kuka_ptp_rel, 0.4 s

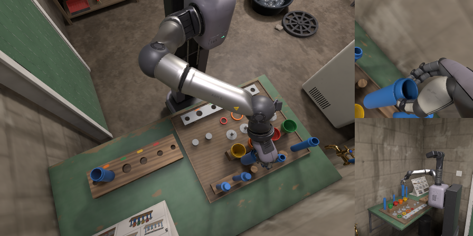R joints 128 43 56 90 -91 -57 51, 601 -166 274, 0 1 -100, 100 -6 0, 30, tips 13 17 104, 20 60 105, 5 60 105, -8 35 48. Torso joints 814. Base. Camera 570 -426 869, -33 15 -93, 49 87 -3

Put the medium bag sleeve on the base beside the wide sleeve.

PTP_REL {A1 10.74, A2 16.36, A3 -6.65, A4 14.28, A5 -7.74, A6 -7.91, A7 7.46}
GRIP(15.6)
SET_ring({ring_x 0.0, ring_y 0.9, ring_z -0.9})
